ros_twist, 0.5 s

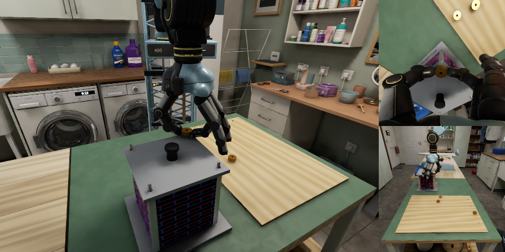R 777 47 176, 0 0 -100, 38 92 0, 23, tips 0 -26 157, 30 95 176, 0 20 159, -30 94 177. Base. Camera 1213 17 413, -89 7 -44, 7 100 1

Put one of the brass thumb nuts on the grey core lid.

twist: {linear: {x: 0.000, y: 0.000, z: 0.000}, angular: {x: 0.01, y: 0.01, z: 1.56}}
gripper: {position: 0.031}
thumb: {thumb_x: 0.000, thumb_y: -0.010, thumb_z: 0.001}
index: {index_x: 0.000, index_y: 0.000, index_z: 0.000}
middle: {middle_x: 0.000, middle_y: 0.012, middle_z: 0.001}
ring: {ring_x: 0.000, ring_y: 0.000, ring_z: 0.000}
cmd_vel: {linear: {x: 0.000, y: 0.000}, angular: {z: 0.000}}
